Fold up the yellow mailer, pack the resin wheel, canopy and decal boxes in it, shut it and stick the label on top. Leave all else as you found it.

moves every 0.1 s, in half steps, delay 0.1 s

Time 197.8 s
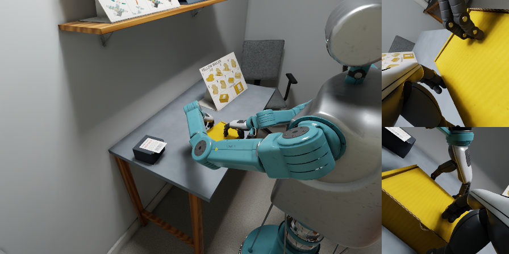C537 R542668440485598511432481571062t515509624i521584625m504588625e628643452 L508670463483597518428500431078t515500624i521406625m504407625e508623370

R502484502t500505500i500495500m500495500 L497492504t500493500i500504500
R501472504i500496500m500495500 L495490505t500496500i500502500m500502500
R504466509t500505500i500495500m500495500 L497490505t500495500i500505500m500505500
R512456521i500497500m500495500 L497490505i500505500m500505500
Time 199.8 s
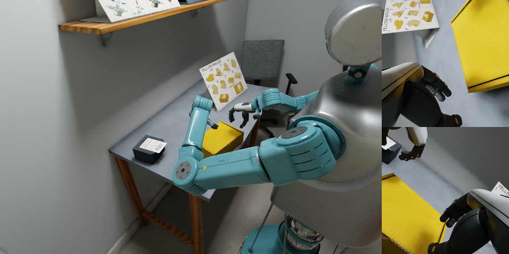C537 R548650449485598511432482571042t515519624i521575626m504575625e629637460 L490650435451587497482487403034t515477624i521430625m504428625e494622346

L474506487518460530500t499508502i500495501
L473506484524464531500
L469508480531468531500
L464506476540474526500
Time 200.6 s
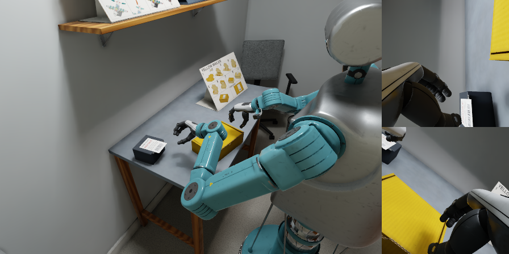C537 R548650449485598510432482571042t515519624i521575626m504575625e629637460 L475652426425566508526539412034t515478624i521429625m504429625e500635328

L468504475553508490500e503498423
L470504478552510486500e508498430
L471504480551512482500
L475504483548514477500
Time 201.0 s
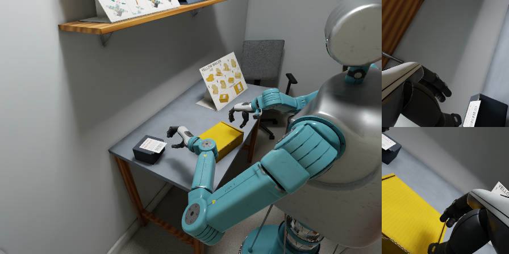C537 R548650449485598511432482571042t515519624i521575626m504575625e629637460 L469652423430564533526565429034t515478624i521429625m504429625e501634316

L475504483544514476500
L480502486537512477500
L486504489528510481500
L491502494516506489500
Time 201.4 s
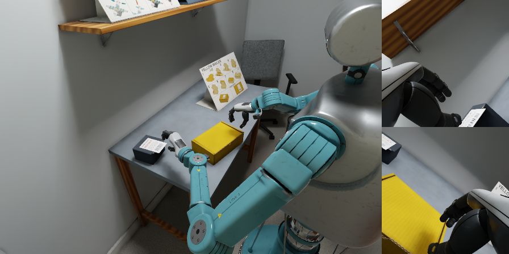C537 R548650449485598511432482571042t515519624i521575626m504575625e629637460 L465653420446559560532580449034t515478624i521429625m504429625e505635307

hold
hold
hold
L495532505507500506500t500499500i500499500m500499500e522524515
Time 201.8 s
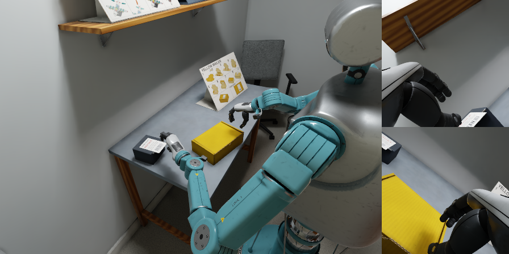C537 R548650449485598511432482571042t515519624i521575626m504575625e629637460 L464653420450557565534582454034t515478624i521429625m504429625e506636306

L487564512514498511500t500498500i500501500m500502500e538544532
L484574517514498511500t500495499m500501500e530538545
L483558521513500509500t500497500
L480532527509502506500t500499500i500499500
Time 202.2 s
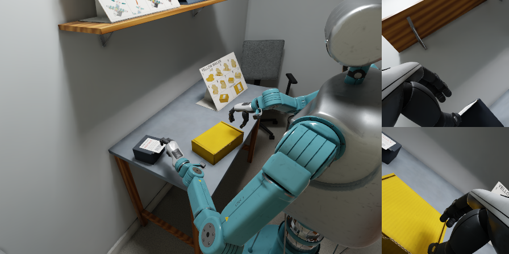C537 R548650449485598511432482571042t515518624i521575626m504575625e629637460 L461663422446549569530587461031t515475624i521430625m504430625e511643312

L478512528t500496499i500502500m500501500
L478502526t500497500i500504500m500504500
L483500521
L491500513i500504500m500504500
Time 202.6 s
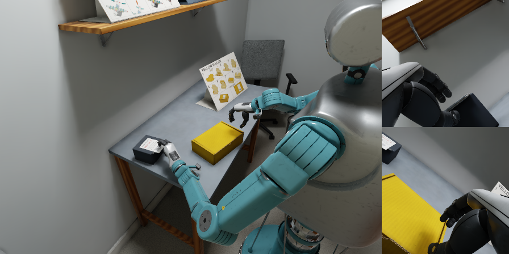C537 R548650449485598511432482571042t515518624i521575626m504575625e629637460 L456667428446545571527589465024t515471624i521433625m504432625e509643322

Lt500498500i500501500m499500500
Lt500500501i500501500m500501500
Lt500498500i500501500
Lt500493498i500504499m500503499
Lt500495500i500504501m500504501
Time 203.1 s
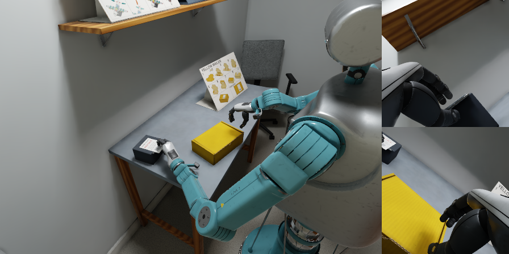C537 R548650449485598511432482571042t515518624i521575626m504575625e629637460 L456667429446545571527589464021t515471625i521435625m504434625e509643322

Li500503501
Lt500499501i500504501m500504501
Lt500496500i500507500m500506500
Lt500495500i500507500m500506500
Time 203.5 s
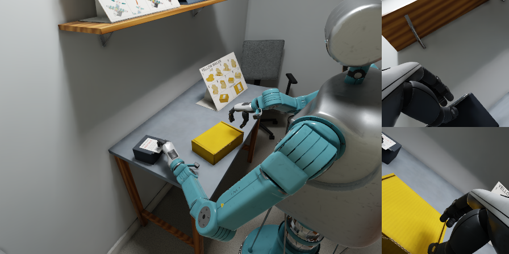C537 R548650449485598511432482571042t515518624i521575626m504575625e629637460 L456667429446545571527589464012t515466625i521439626m504439626e509643322

Lt500495500i500508500m500506500
Lt500495500m500506499
Lt500499499m500501499
Lt500494497i500506497m500502498
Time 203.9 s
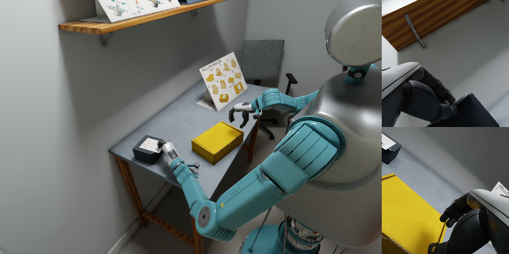C537 R548650449485598511432482571042t515518624i521575626m504575625e629637460 L456667429446545571527589464001t515462625i521446627m504446626e509643322

Lt501488495i499509496m500503498
Lt501486495i499510496
Lm500503499
Lt501488496
